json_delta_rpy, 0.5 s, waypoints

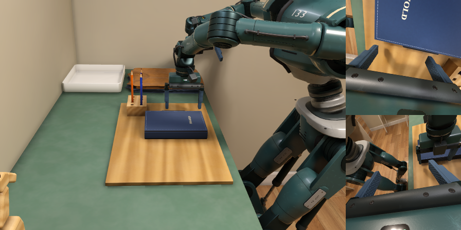R 325 -251 197, -18 87 -46, 98 16 -8, 110. L 420 -119 57, 0 1 -100, 100 0 0, 110. Base. Camera 546 1025 545, -7 -91 -42, -100 6 3

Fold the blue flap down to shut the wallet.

{"right": {"position": {"x": 0.5, "y": -0.4, "z": -0.2}, "rotation": {"roll": 0.2, "pitch": 0.4, "yaw": 0.1}}, "left": {"position": {"x": 0.2, "y": 29.0, "z": 94.9}, "rotation": {"roll": -0.2, "pitch": 0.2, "yaw": 0.2}}, "base": {"forward": 0.1, "left": 0.3, "turn_left": 0.0}}
